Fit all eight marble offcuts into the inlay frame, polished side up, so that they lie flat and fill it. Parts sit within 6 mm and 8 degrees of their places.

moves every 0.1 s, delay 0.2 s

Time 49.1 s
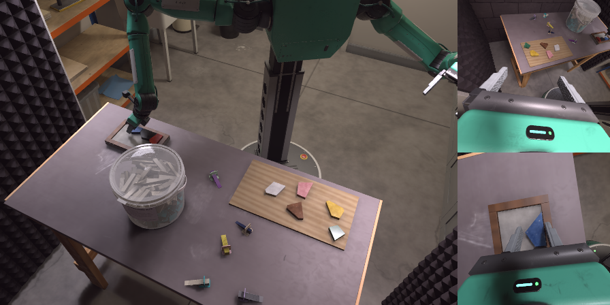C549 R392776521453586520541501591048e415660573 L670695466435563456440494580110e720721559

R533483482500477500500e502497506
R541489477500473500534e500500502
R545493475500472500500
R545496474499472501500
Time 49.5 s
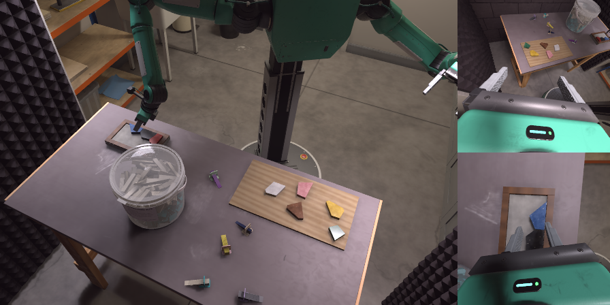C549 R405769514450586504510501600059e415658577 L671695466435563456440494580110e720721559

R545499475500472501500
R545499475500472500500
R545499474500472500500
R545500475499471500500
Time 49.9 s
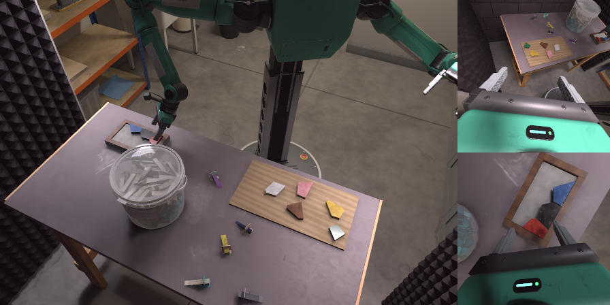C549 R425768502451586483468501595082e414660571 L670695466435563456440494580110e720721559

R545500475499472499500
R546499475499472500500
R546499474499471500500
R545499475500472500500
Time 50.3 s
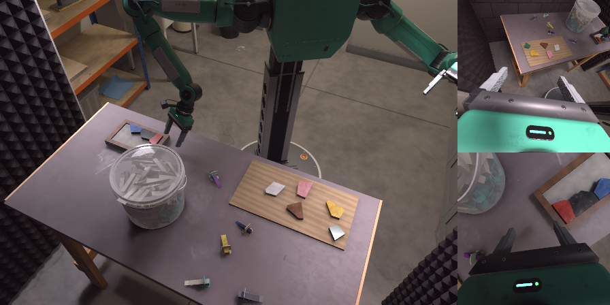C549 R444768490462585464432501573082e414664563 L671695466435563456440494580110e720721559

R545499474500472500500
R545499474499471500500
R545499475499471499500
R545499475499472499500
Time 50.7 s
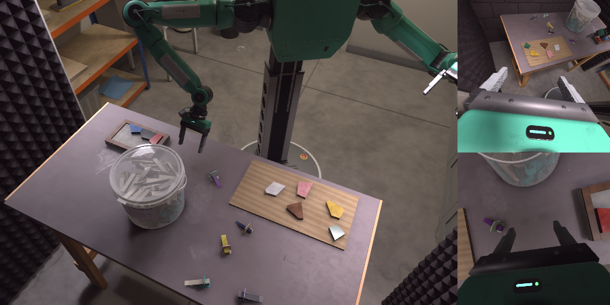C549 R464768479480585452408500538082e415669554 L671695466435563456440494580110e720721559

R546499474499472499500
R545499474499472499500
R545499474499472500500
R545498475499472500500
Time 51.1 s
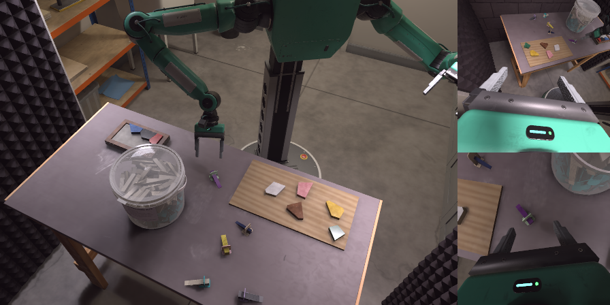C549 R483768467502585448400501497082e416676544 L671695466435563456440494580110e720721559

R545499475499471499500
R545499475499471499500
R544499475499472500500e516510462
R545498475499472500500e519506458
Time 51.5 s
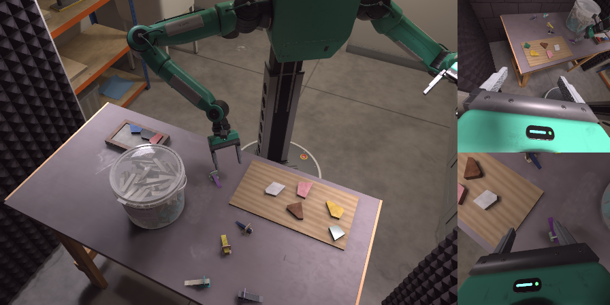C549 R503768456524585452410501456082e421682531 L671695466435563456440494580110e720721559

R545498474499472499500
R545499475499471499500
R545499475499471500500
R545499475499472500500
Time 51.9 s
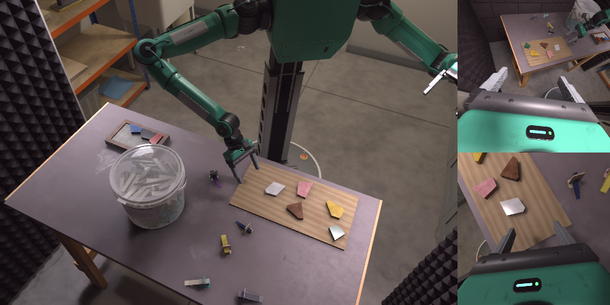C549 R522768444542584466436501423082e430685513 L671695466435563456440494580110e720721559

R545499474499472499500
R544499475500472499500
R543499477500473499500
R540500478499474499500
